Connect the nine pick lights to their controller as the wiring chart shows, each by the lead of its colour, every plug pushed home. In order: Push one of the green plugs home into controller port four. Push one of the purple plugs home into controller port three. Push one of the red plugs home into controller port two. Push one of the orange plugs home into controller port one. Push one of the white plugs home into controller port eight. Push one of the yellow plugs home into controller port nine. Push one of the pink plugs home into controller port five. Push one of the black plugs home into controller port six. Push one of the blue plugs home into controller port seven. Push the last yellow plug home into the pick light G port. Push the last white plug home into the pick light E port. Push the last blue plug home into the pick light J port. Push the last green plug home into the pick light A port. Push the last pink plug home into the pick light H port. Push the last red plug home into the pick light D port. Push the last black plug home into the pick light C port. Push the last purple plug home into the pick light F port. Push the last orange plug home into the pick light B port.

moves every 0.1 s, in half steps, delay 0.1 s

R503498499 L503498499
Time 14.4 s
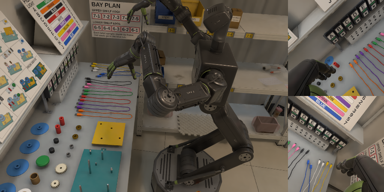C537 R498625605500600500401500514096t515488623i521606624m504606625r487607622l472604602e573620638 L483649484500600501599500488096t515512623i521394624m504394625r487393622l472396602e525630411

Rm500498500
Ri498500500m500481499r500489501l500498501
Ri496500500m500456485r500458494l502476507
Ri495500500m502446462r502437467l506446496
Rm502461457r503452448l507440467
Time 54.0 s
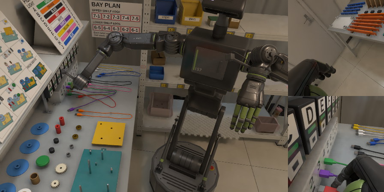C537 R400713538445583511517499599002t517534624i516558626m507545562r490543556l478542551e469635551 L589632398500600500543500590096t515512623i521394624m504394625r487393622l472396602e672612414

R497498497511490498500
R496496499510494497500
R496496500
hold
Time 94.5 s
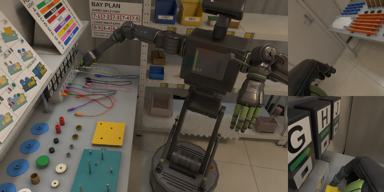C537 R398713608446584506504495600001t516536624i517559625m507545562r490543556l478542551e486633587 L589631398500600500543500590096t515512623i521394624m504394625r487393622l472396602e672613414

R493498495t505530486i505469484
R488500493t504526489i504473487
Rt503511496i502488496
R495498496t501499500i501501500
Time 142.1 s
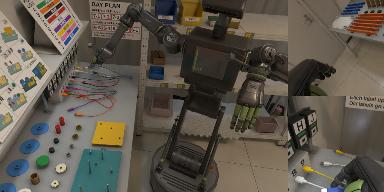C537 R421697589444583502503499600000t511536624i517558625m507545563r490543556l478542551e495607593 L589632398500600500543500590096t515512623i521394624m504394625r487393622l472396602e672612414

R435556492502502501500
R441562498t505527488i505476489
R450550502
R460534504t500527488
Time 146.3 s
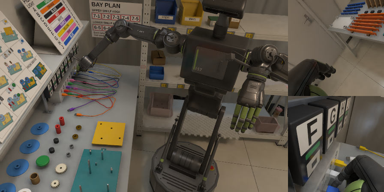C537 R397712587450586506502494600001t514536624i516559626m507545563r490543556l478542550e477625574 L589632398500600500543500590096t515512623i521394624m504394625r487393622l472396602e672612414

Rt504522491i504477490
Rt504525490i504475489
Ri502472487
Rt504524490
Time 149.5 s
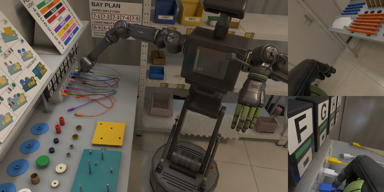C537 R400713588451587510511495599000t512542622i516557625m506544568r490540560l479539554e476627572 L590631398499600500543500590096t515512623i521394624m504394625r487393622l472396602e672612414

hold
Rm500500497l500501499
R473500487t507526487i507465482m500501498r499501499l500501499
R472502485
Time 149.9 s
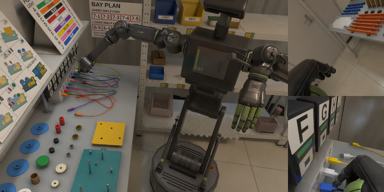C537 R400713587452587510512495599000t512543622i516558626m507544565r490541557l479540552e476627572 L590631398499600500543500590096t515512623i521394624m504394625r487393622l472396602e672612414

R469506479
R468506479497496503500i508463481m500500499r500501499l500501500
R471506480
hold
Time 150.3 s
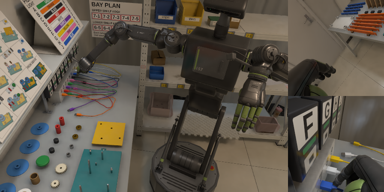C537 R399714586452587511512495599000t513545622i515560626m507545563r490542557l478541551e475628570 L590631398499600500543500590096t515512623i521394624m504394625r487393622l472396602e672612414

hold
hold
hold
R485500494t505522489i507464482
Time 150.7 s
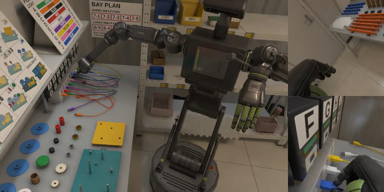C537 R399714586452587511513495599000t513545622i515560626m507545563r490542556l478542551e475628570 L590631398499600500543500590096t515512623i521394624m504394625r487393622l472396602e672612414

R494500500t504510495i504477490m500500503r500499502l501499502
R497500503t502493501i501496497m500497506r500498507l500499504
R497496501t501486502i499506499m500500507r500498508l501498507
R499492497t500486502i498508500m500500506r500499506
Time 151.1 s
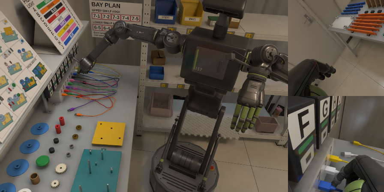C537 R399714586451587509511496599000t515540623i517559625m507543567r490540561l478541554e476627572 L589632398500600500543500590096t515512623i521394624m504394625r487393622l472396602e672612414

R508488497t500488501i498507500m500500502r500501503l500499504
R518476498t500496500i498504500m500500502r500500502l500500502
R525464501i499500500m500500502l500500501
R530458512500500504500t500502500e524472537
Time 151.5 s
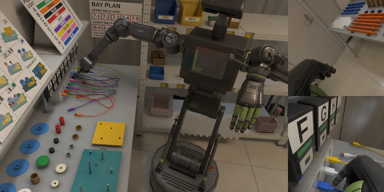C537 R401711586450586509510496599013t515527624i515567625m507544572r490540566l478539559e477624575 L589632397500600500543500590096t515512623i521394624m504394625r487393622l472396602e672612414

R534460524502502507500i500498500m499500502e531472542
R533476554503502508500
R526494581503502510500i500499500m500500501
R525502596503502510500
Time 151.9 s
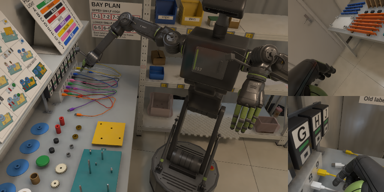C537 R407705595446583511512495599011t515529624i515565625m506543574r490540566l478539559e483618583 L589632398500600500543500590096t515512623i521394624m504394625r487393622l472396602e672612414

R526502598505502510500
R527500596505504510500e515492517
R527500596504504512500e512496513
R527502596504502512500e509500510
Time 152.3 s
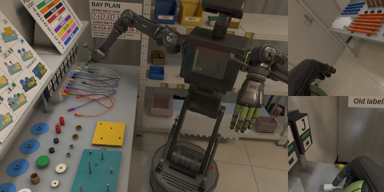C537 R412706616440578514514493599010t515529624i515565625m507543574r490540566l478539559e487615587 L589632398500600500543500590096t515512623i521394624m504394625r487393622l472396602e672612414

R525504596503502510500e505508509
R522512586503504510500
R521524573503504508500
R514530551503502508500e469536469
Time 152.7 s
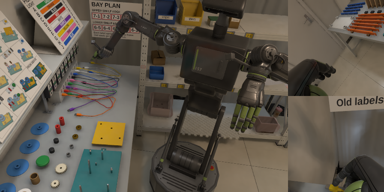C537 R417708636434573517516492598010t515529624i515565625m507543574r490540566l478539559e488616588 L589631398500600500543500590096t515512623i521394624m504394625r487393622l472396602e672612414

R508528533504502506500e456540448
R505516515e466526455
R506504502
hold
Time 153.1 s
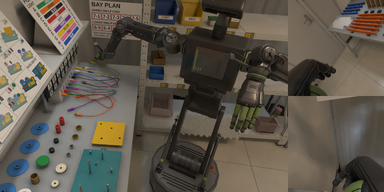C537 R418714643432571518517491598010t515529624i515565625m507543574r490540566l478539559e481623580 L589632398500600500543500590096t515512623i521394624m504394625r487393622l472396602e672613414

hold
hold
hold
hold
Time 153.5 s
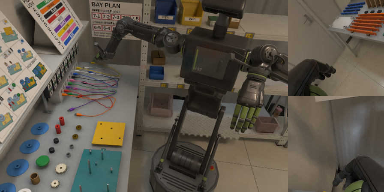C537 R418714643432571518517491598010t515529624i515565625m507543574r490540566l478539559e481623580 L589632398500600500543500590096t515512623i521394624m504394625r487393622l472396602e672612414

R499496497
hold
R503496499
hold
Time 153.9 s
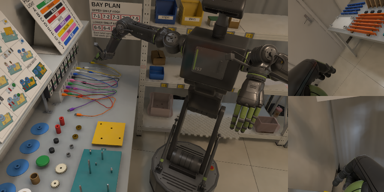C537 R418714642432571519517491598010t515529624i515565625m507543574r490540566l478539559e481623580 L589632398500600500543500590096t515512623i521394624m504394625r487393622l472396602e672612414

hold
R489508506501496509500
R480524514501494513500
R487536510499496508500
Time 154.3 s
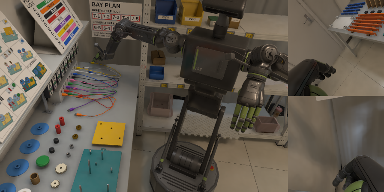C537 R416715643428568517515491598010t515529624i515565625m507543574r490540566l478539559e479626577 L589631398499600500543500590096t515512623i521394624m504394625r487393622l472396602e672612414

R499534504t500501500i500498500
R504522501t500504500i501495500
R504508501e502518501
Rt499504500i501495500
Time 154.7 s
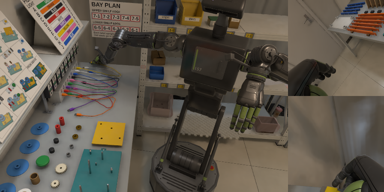C537 R414721644427566516514492599007t517531624i516562626m507543574r490540566l478539559e476639569 L589632398500600500543500590096t515512623i521394624m504394625r487393622l472396602e672612414

Rt497503500i500495500
Rt498504500i500495500
Rt499506498i501493497r500500499
Rt499513496i502487495m500500498r500500498l500500498
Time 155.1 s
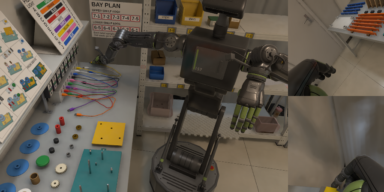C537 R415721644426566516515492599003t517533625i516559626m507543574r490540566l478539559e476639570 L589632398500600500543500590096t515512623i521394624m504394625r487393622l472396602e672612414

Rt500506498i501495498m500500499r500500499l500500499
Rt500499500i500502501m500500501r500500501l500500501
Rt500496501i500504501m500500501l500500501
Rt499494500i499505500
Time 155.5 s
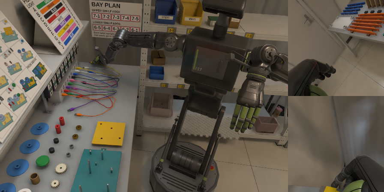C537 R415721644427566516515492599004t518533624i516560626m507544574r490540566l478539559e476639570 L589632398500600500543500590096t515512623i521394624m504394625r487393622l472396602e672612414

Rt498493500i499507499
Rt496493500i499504500
Rt496494500i500502500l501500500
Rt495495500
